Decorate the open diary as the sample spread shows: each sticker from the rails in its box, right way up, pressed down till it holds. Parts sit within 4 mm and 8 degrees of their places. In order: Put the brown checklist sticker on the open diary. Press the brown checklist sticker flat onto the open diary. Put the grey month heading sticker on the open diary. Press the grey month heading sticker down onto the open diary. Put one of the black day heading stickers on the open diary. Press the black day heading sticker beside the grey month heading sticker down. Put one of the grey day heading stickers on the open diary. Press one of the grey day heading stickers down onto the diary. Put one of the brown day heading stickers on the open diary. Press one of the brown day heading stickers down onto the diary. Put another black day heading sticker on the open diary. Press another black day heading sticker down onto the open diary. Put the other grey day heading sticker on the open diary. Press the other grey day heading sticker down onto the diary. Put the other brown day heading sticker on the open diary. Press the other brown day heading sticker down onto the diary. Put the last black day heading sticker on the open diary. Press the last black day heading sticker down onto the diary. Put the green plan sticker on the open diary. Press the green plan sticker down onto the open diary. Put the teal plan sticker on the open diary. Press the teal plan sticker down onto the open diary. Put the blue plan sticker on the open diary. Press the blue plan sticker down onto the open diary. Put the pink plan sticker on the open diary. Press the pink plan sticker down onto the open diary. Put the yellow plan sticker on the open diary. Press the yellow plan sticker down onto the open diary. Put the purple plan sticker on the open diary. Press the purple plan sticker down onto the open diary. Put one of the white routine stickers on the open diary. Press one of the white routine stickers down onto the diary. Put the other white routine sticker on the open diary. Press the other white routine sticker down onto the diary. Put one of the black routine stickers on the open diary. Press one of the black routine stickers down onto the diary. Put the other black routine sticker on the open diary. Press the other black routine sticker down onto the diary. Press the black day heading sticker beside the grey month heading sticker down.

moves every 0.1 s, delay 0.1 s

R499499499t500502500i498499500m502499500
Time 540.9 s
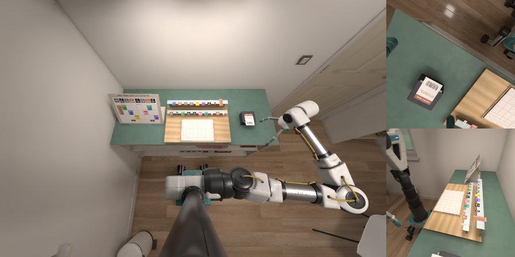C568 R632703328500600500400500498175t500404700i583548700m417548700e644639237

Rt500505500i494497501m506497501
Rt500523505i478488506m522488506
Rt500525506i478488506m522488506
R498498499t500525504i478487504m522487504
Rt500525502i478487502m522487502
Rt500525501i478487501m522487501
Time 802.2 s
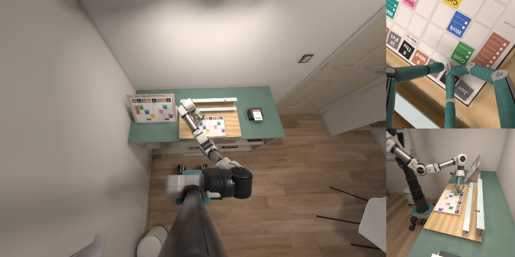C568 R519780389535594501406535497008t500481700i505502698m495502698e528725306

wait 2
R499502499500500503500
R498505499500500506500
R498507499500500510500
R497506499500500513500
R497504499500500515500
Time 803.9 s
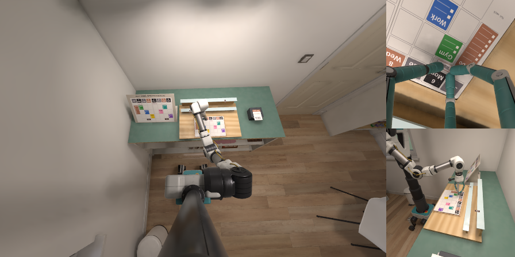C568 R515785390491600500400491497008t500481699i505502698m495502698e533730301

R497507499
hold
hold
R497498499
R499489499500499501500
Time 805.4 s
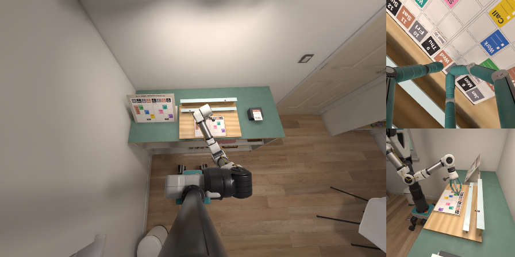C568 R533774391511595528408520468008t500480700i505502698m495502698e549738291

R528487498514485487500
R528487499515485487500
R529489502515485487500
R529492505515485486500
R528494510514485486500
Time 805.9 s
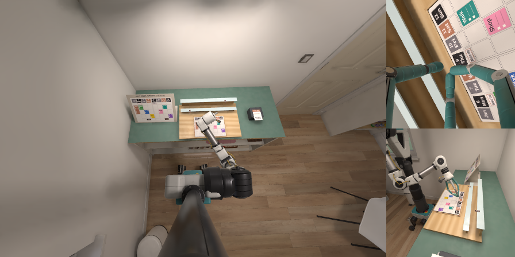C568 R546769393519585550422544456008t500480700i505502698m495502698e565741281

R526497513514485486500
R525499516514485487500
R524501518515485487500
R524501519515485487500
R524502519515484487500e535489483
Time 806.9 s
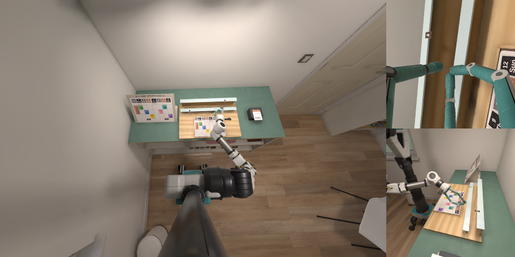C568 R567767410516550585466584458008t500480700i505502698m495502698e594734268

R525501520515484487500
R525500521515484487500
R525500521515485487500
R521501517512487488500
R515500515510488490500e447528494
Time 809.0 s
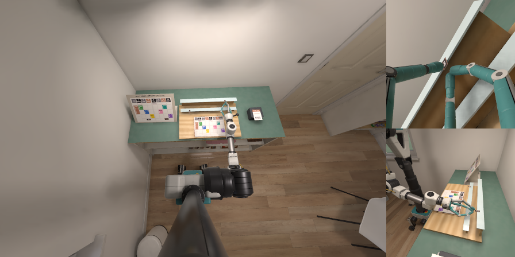C568 R580767426497521598501598479008t500480700i505502698m495502698e574742266

R499496505
R499496502
hold
hold
hold
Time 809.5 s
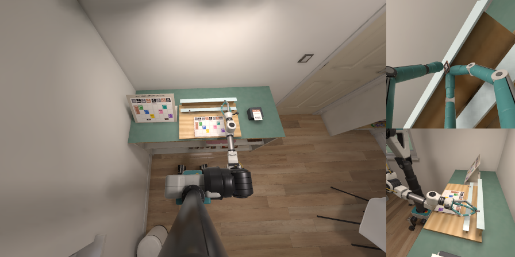C568 R580767429497521598501598479008t500480700i505502698m495502698e574742269

hold
Rt500502501
hold
Rt500503501
Rt500505500
Rt500505499
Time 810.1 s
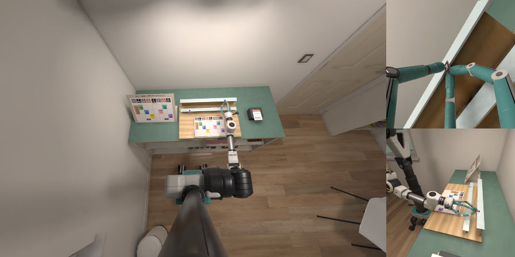C568 R580767429497521598501598479006t500483701i505502698m495502698e575742269

Rt500506499
Rt500505499
hold
Rt500504499
Rt500505499
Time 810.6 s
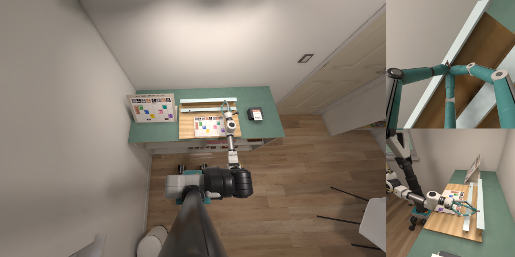C568 R580767429497521598501598479002t500490700i505502698m495502698e575742269

hold
Rt500504500
hold
Rt500504499
Rt500505498
Rt500503498
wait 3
R499496499t500504498
R499494499t500505498
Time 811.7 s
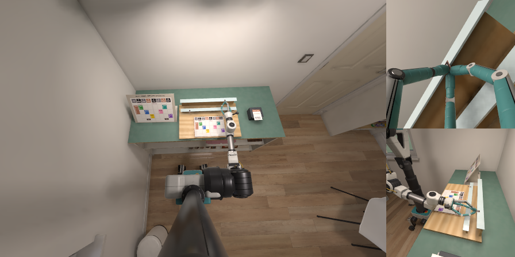C568 R580767429497521598501598479001t500490700i505503698m495503698e575742269

R500491499
R498487500t500504499
R494480502500499500500t500502500
R496485496497499500500t500501501e582457511
R501491490495500500500t500501501e581452511
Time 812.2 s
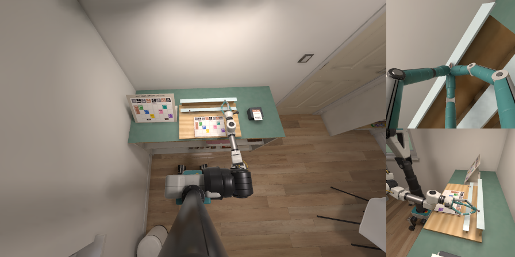C568 R579763430497521598501598479000t500492699i505503698m495503699e585738270

R504498485493500500500
R501495484490500500500t500501500
R499493481484500499500t500500499
R498495476481503500500t500499499
R497501471480507502500t500498499
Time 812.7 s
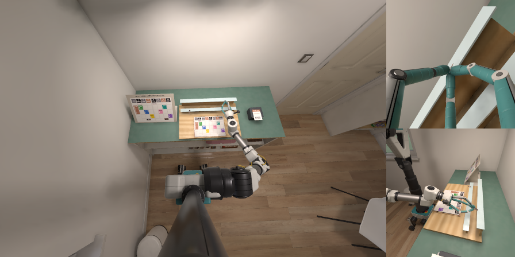C568 R579760425496530595501595470001t500492700i505503698m495503699e613719274

R492505468483512505500
R487504469486516506500t500500499
R483504470489519507500t500501500
R483504471490521507500
R483504471491522508500
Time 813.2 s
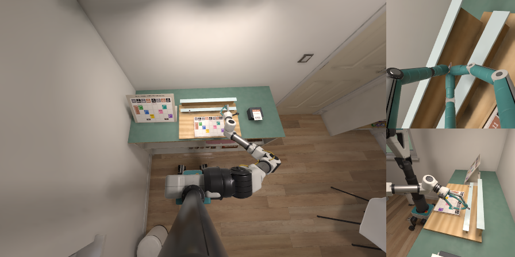C568 R577763413508551586489586450002t500490699i505503698m495503698e621709278

R484504471491522508500t500501500
R485504471491522508500t500502500
R487505471491521508500t500503500e480517507
R488506471491521508500e479516506
R489506470491521507500t500502500
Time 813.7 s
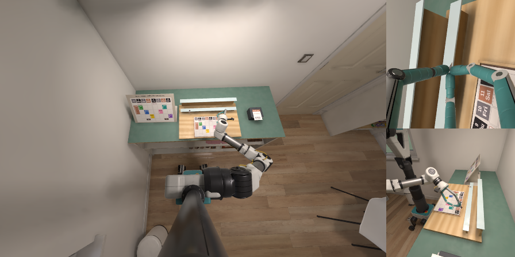C568 R572766401525563573463576447001t500491700i505503698m495503698e613716280

R490506470491522507500
R491506470491522507500
R492506471491522508500
R492506472491522508500t500501499
R492506472491522508500
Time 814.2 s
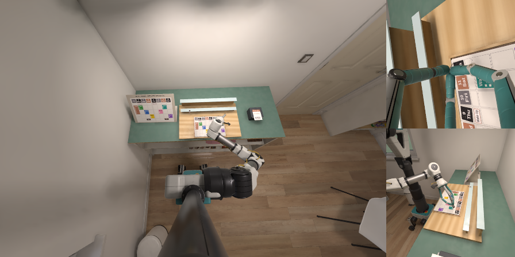C568 R569770388537575555440565453001t500492700i505503698m495503699e604724282

R492506472491521507500t500500498
R492507471491521507500t500500499
R492507471491521507500
R493507471491522508500t500501501
R493507471491522508500t500503501
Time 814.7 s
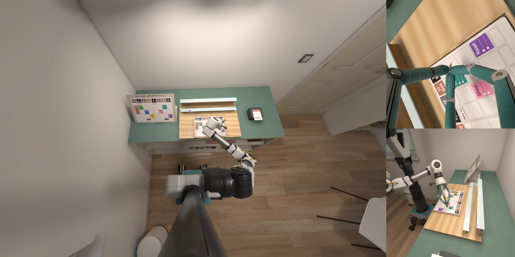C568 R567774375542585534421552467001t500491699i505503698m495503698e594730283

R493507472491522508500e493502505
R492507473492521508500e521481519
R495506474492520507500e537469525
R497506475492519507500t500501499e536469522
R498505479493514505500t500500498e524478513
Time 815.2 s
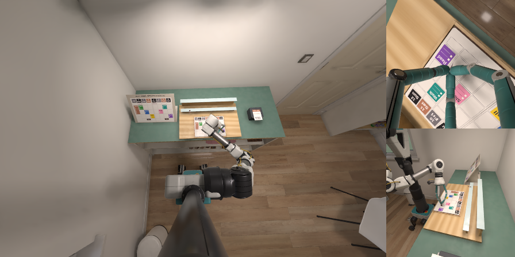C568 R564778363538592512409540487001t500492700i505503698m495503699e595728286

R498502487496509504500t500499499
Rt500499499
R499499498499501501500t500499500
Rt500501501
hold
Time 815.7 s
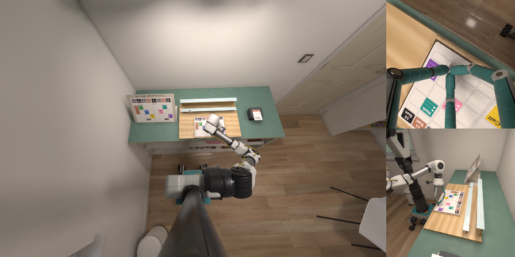C568 R563780357534594501406534497002t500490699i505503698m495503698e600723289

hold
hold
Rt500497499
hold
hold
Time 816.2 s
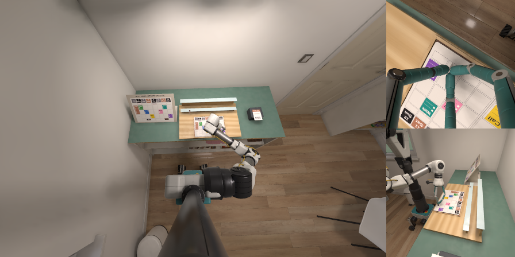C568 R563780357534594501406534497002t500490700i505503698m495503698e600723290

Rt500496500
Rt500495500
Rt500495500
Rt500495500
hold
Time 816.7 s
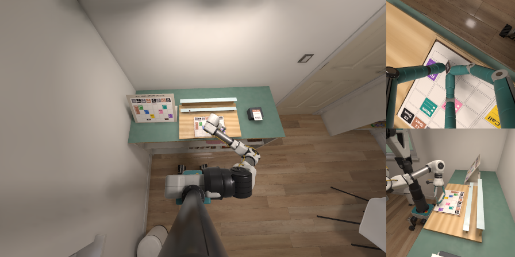C568 R563780357534594501406534497006t500483699i505502698m495502698e600723290

hold
hold
R499503500500500503500e507496498
R499506500500500506500e513493497
R498507500500500510500e520488496
R497506499500500513500e521489493
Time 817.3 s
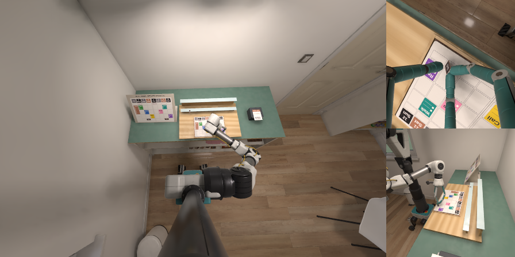C568 R563781357532595501405532497009t500480699i505502698m495502698e601722289

R497503499500500514500e520490489
R498503499500500515500
R498502499500500516500
R499503499499500516500
R499504499499500515500
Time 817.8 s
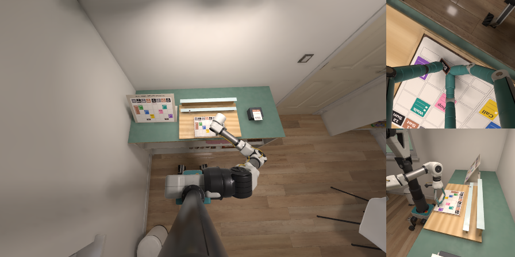C568 R561783357513599501401514497009t500480699i505502698m495502698e608719285

R499505499499500513500
R500505499500500512500
R500505499500500510500t500501500
R501506499500500509500
R500506499500500507500t500501501
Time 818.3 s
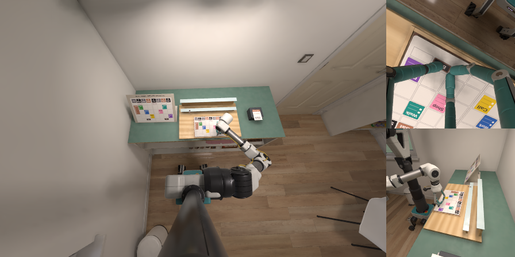C568 R560786357495600500400495497008t500480699i505502698m495502698e613717280

R498507499500500505500
R496507499t500500501
hold
hold
R495498499
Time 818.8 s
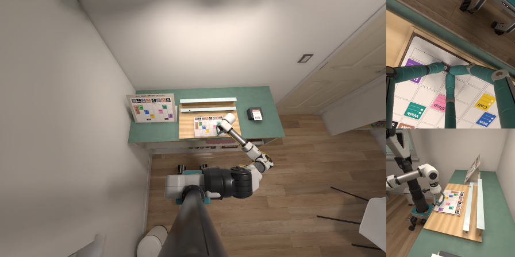C568 R560786358489599500401490497007t500482698i505502698m495502698e614716280

R493490500500499501500
R486487504503495498500
R480487508508491493500
R473491511512488489500
R470495513514486488500
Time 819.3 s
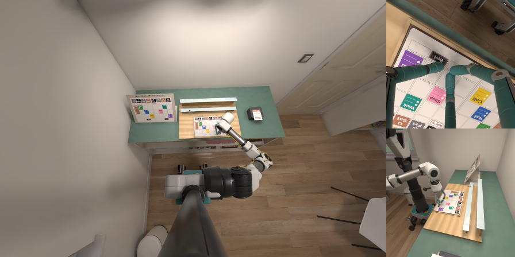C568 R557783359491600502401492492008t500481700i505502698m495502698e613716280

R469497515514485487500
R469498515514485487500
R470499514515485487500
R470499514515485487500
R470499514515485487500
